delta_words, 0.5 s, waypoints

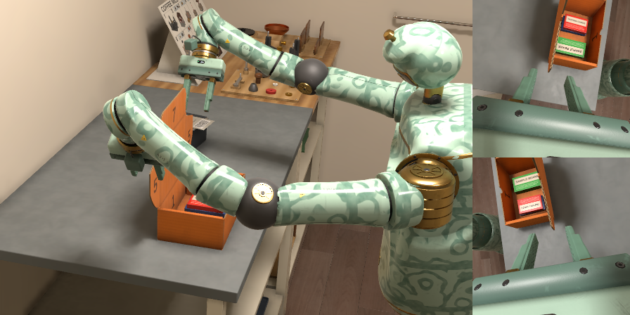R -64 708 1816, -12 83 -55, -98 0 21, 46. L -145 709 1430, 12 82 56, 98 1 -22, 46. Base. Camera 1781, 2 42 91, 100 -5 0

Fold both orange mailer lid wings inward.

R left 6 down 46 near 33 L right 7 down 46 away 32 B500500500
